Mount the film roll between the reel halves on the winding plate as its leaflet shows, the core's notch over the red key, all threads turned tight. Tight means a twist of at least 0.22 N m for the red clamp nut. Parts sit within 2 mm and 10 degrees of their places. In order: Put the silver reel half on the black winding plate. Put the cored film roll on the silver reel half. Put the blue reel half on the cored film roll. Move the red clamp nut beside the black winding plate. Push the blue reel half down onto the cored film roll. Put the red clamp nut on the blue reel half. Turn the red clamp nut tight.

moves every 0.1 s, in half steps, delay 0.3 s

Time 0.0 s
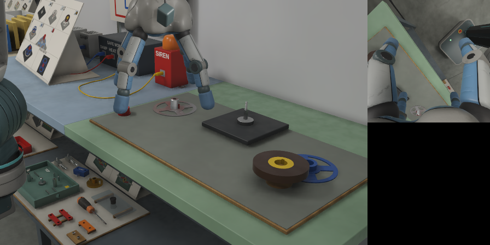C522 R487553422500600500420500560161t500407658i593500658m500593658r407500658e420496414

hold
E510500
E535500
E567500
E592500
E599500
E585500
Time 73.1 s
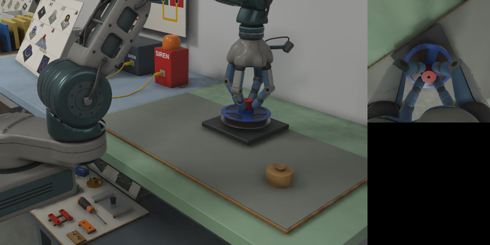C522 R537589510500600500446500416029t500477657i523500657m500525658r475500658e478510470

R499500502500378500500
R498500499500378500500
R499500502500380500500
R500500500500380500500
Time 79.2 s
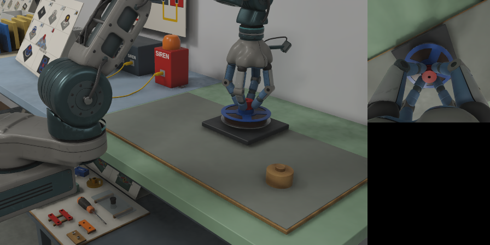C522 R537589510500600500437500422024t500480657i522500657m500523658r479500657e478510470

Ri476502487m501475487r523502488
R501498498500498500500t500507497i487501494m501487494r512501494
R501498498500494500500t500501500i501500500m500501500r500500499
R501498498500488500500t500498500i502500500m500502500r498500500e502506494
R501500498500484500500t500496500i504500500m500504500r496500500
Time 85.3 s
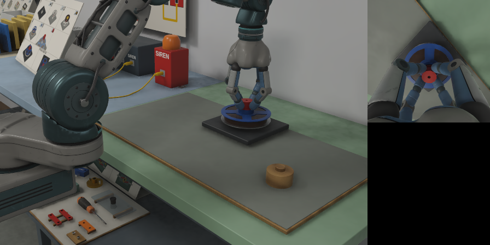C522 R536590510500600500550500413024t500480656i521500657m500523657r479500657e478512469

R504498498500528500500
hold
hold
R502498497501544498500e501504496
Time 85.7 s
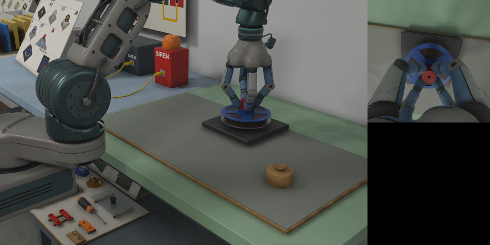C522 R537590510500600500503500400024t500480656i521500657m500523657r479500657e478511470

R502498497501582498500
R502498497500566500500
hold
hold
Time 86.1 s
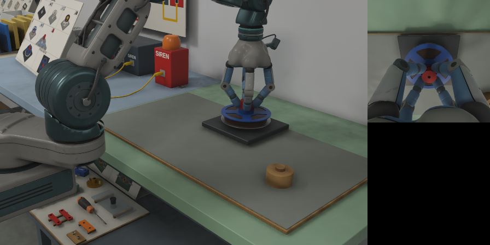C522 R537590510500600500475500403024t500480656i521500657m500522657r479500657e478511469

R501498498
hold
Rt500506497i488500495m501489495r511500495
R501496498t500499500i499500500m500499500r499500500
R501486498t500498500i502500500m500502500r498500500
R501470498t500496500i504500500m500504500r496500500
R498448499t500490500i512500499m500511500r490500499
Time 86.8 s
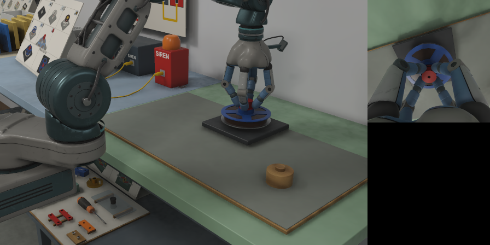C522 R537590510500600500465500406025t500479656i522500657m500523657r478500657e478511470

R493430500t500483500i517500500m500516500r483500499
R482416494t500487501i513500500m500512501r487500500
R467410488i508500500
R456420483
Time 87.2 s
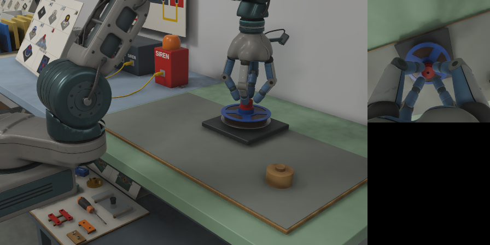C522 R537584510500600500464500407034t500474656i526500657m500527657r473500657e477510469

R454438485m500501500
R467462488
R482482494
hold
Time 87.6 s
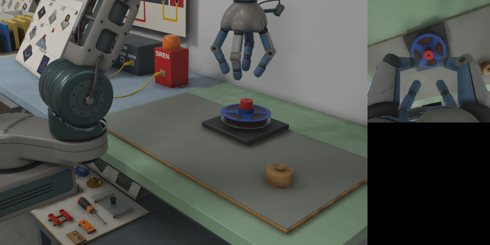C522 R530564507501600500464501407059t500461657i539500657m500539658r460500657e469503465

hold
hold
hold
hold
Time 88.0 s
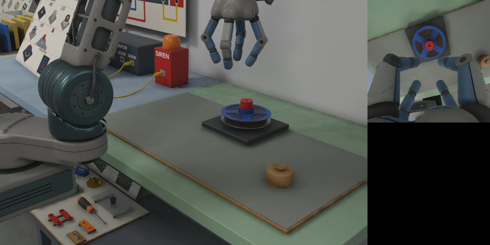C522 R526561506500600500464500407059t500461657i540500657m500539658r460500657e467502464

hold
hold
hold
hold
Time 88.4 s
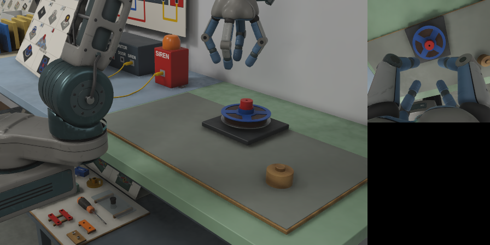C522 R526561506500600500464500407059t500461657i540500657m500539658r460500657e467503464

hold
hold
hold
hold
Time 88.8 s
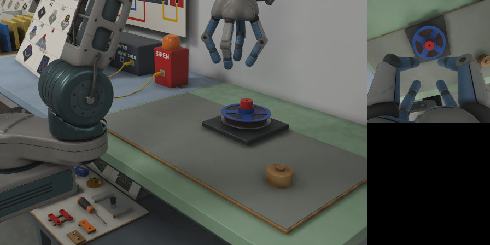C522 R526561506500600500464500407059t500461657i540500657m500539658r460500657e467503464

done
